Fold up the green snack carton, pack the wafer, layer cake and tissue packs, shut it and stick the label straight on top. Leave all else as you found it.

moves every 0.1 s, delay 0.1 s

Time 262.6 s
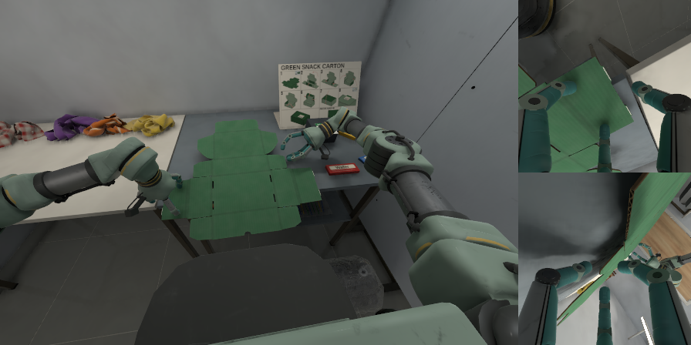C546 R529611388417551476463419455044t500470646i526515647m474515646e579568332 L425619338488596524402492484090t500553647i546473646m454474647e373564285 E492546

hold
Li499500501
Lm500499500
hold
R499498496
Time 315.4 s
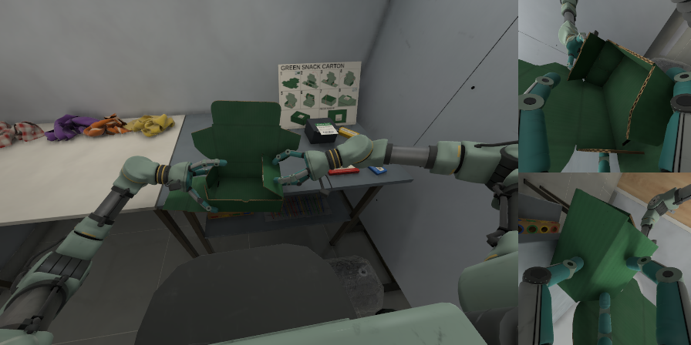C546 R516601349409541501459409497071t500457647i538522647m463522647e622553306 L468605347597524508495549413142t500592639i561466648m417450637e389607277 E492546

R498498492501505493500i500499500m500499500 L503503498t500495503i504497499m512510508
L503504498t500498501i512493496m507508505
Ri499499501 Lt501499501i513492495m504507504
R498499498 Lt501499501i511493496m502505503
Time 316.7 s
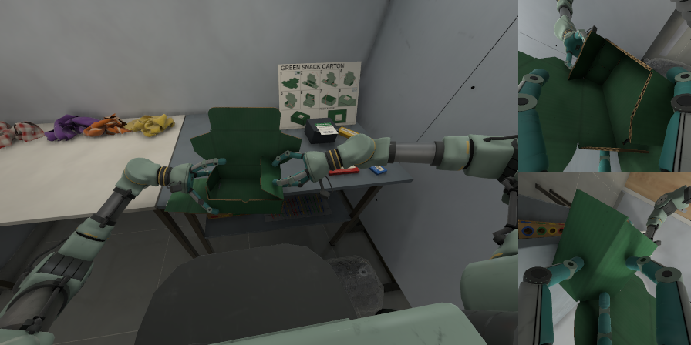C546 R516601348412548504452412499070t500457647i537522647m463521647e621548307 L468606347597523507495549413142t500595638i576456643m416452637e390607277 E492546

R492500491501502469500t500505499i493496499m506497499e462427523 Lt501492504i492505504m510507507
R490501493501502463500t500506499i492495499m508496499e446417527 L500499499500500499500t501491505i494503503m510508507
R490503497501501462500t500507499i493495499m508495499e433418528 Lt501494504i500500501m506507505
R491504499501501462500t500506499i494496499m506496499e426430526 Lt501495503i503498499m504507504
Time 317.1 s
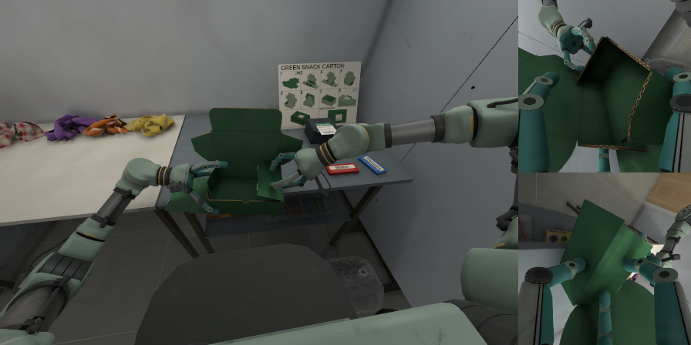C546 R514602345433574505426433499059t500461646i531519646m469518646e609525314 L468607347597523507495549413142t500594639i568461647m419451639e390607277 E492546

R493507500501501463500t500507499i494496499m505497499e427447523 Lt501496502i504497498m503506503
R495508501501501464500t500507499m504497499e430464522 Lt501496502i504497498m503505503
R496511501501501466500i495496499m504497499e434478521 Li504498498
R497513501501501467500t500505499i495496499e438491522 Lt500497502m503504503
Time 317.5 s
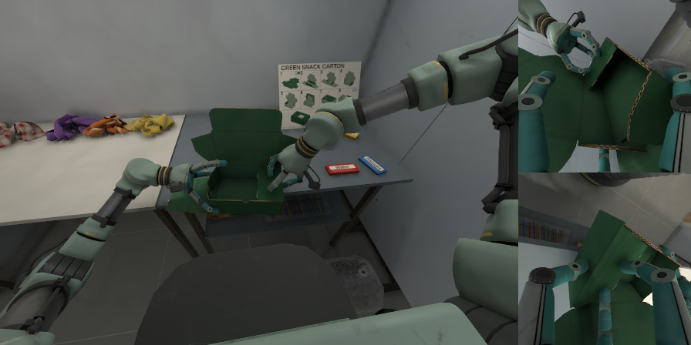C546 R513605345465594506406465499049t500466646i528518645m473516645e588511320 L469606347597523507495549413142t500594639i573458645m417451638e390607277 E492546

R498516500501501471500t500505499i495495499m504497499e444500521 Li503499499
R499519500501500475500t500505499i494495499m504497499e451508520
R501521500501500481500t500506499i494495499m505497499e463514517
R502523499501500486500t500507499i494495498m506496499e476522516
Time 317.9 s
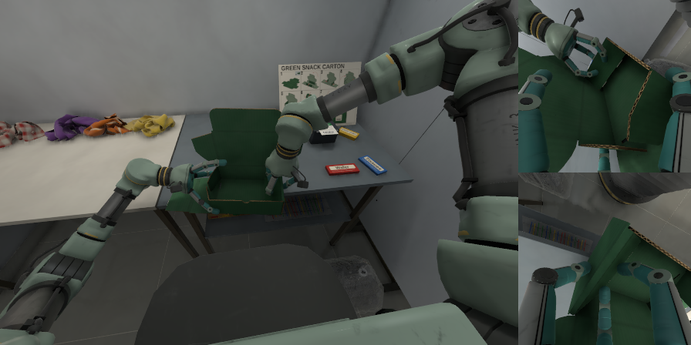C546 R513611346493600506400493499039t500470645i522514644m478513644e573512326 L469607347597523507495549413142t500595639i576457643m417451639e391608277 E492546

R502523499t500508499i494495498m506496499e489529515
R502523499t500508498i493494498m507496498e498531513 Lm503504502
R501517499t500509498i493495498m507496498e501525510
Rt500507499i498497500m503498500e501517506 Lt500497502i500499500
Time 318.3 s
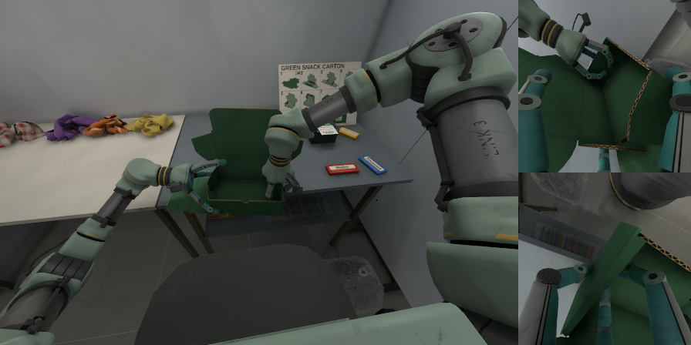C546 R514617346500600507400500500024t500475645i514510642m485509642e571519329 L469607347597523507495549413142t500595639i576457643m417451638e390607277 E492546

Rt500504500i503500502m497501502
R499502500t500501500i506502503m494502503
R499501500500500500500t500501500i507503503m493503503
R500501500t500500501
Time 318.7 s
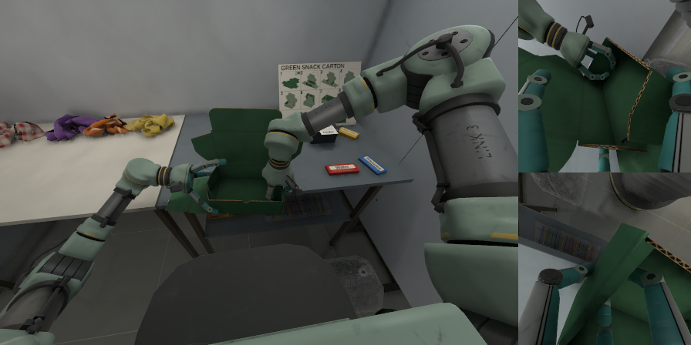C546 R514619346500600507400500500029t500474646i518511645m482511645e571520330 L469606347597523507495549413142t500595639i576456643m417451638e390607277 E492546

Rt500500501i504501501m497502501
Rt500502499i502500500m499500500
R502501501t500511496i490493495m511494495
R505503503499500500500t500519492i481488489m520488489e505512503
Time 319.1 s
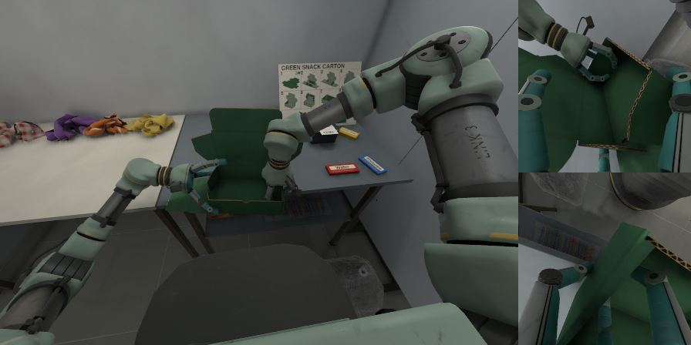C546 R514619346500600507400500500031t500474646i519512644m481511645e571521330 L469606346597523507495549413142t500595639i576456643m417451638e390607277 E492546

R507504503t500518492i481488490e509514503
R507503502t500519492m512492494e510516503
R506502501t500516493i490494495m510494495e510513502
R506502500i490493495m511493494e511512501
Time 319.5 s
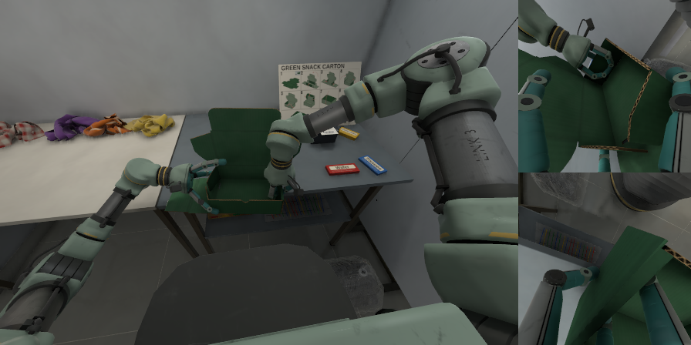C546 R516620347500600506400500500005t500484643i506505639m494505639e575524330 L468607347597523507495549413142t500595639i576456643m416451638e390607277 E492546

R505503499t500515493i488491493m512491492e507514502
R505504499499500500500t500517492i486490491m514490491e507513502
Rt500518491i485489490m515489489e505511502
Rt500518490i484488489m516488488
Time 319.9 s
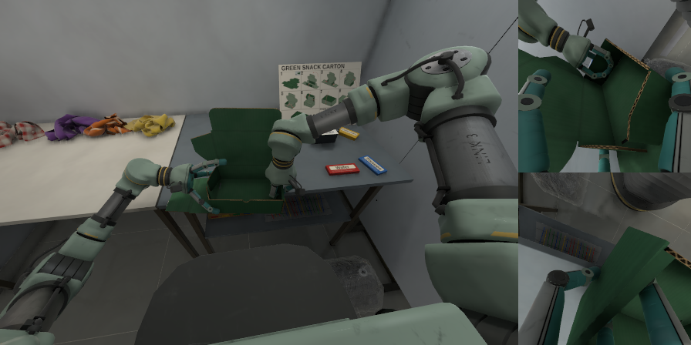C546 R517620347500600506400500499004t500486643i505506640m494506640e577527331 L469607347597523507495549413142t500595639i576456643m417451638e391608277 E492546

Rt500519490i483487488m517487487
Rt500520489i482487486m518487486
Rt500521488i481486485m519486485
Rt500521487i480485484m520485483
Rt500522486i480485483m521485482
Ri479484482m522484481
Rt500523485i478484481
R503503500m523484480 L502497500
R503501503500499500500 L502495501500499500500
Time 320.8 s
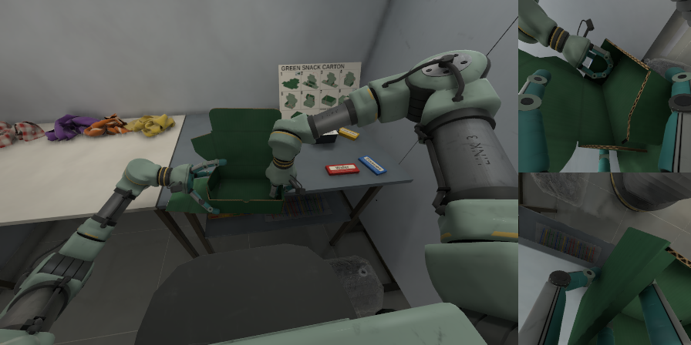C546 R517620347500600505400500499004t500487644i505506640m494506641e578527331 L469607347597523507495549413142t500595639i576456643m417451638e391608277 E492546

R502500513500496500500 L501495506500497500500
R500500525500493500500 L499495512500493500500
R497500536500490500500i478484480 L498497518500490500500
R495501540500489500500 L497498520500488500500e506506500
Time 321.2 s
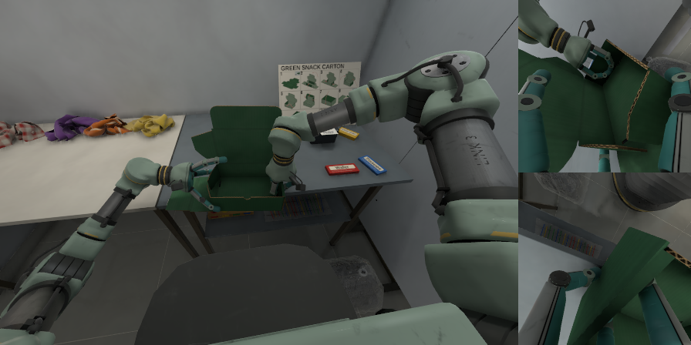C546 R516620353499600505400500494004t500487644i505506640m495506641e576528331 L468606350597523513500548413142t500594639i576456643m416451638e390608277 E492546

R496503534500490500500 L497501516501490500500
R498505523t500524485 L498503510
L500504505501497500500
hold
